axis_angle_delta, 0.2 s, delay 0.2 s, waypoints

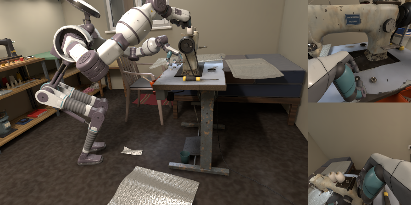R 810 -355 1071, 24 72 -65, 95 -32 0, 0, tips 30 54 100, 26 60 154, 8 55 93. L 801 -69 778, -15 -46 -88, -94 35 -2, 16, tips 24 -32 133, 25 -84 135, 9 -54 93. Base. Camera 522 -1602 1132, 6 92 -39, 99 -10 -8

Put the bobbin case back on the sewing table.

right position: 0.0 0.0 0.0; rotation: 0.51 -0.74 0.45 0.5; thumb: 0.0 0.0 0.0; index: 0.0 -0.1 -0.1; middle: 0.0 0.0 0.0
left position: 0.0 0.1 0.0; rotation: -0.93 0.37 0.00 8.0; gripper: 1.6; thumb: 0.0 0.0 0.0; index: 0.0 0.0 0.0; middle: 0.0 0.0 0.0
base: 0.0 0.0 0.0
